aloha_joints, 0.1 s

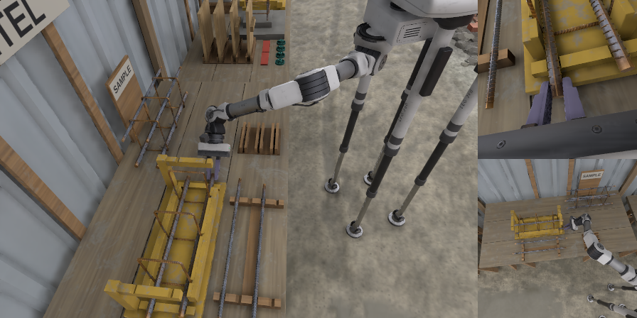R joints -37 104 124 78 116 80 -119, 893 210 17, 25 72 -65, 94 -33 0, 16. Torso joints 612. Base. Camera 881 903 873, -9 -66 -75, -98 21 -7
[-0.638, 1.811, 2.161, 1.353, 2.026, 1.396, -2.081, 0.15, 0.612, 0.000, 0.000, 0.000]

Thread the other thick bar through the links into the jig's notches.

[-0.643, 1.807, 2.168, 1.325, 2.037, 1.382, -2.063, 0.00, 0.612, 0.000, 0.000, 0.000]
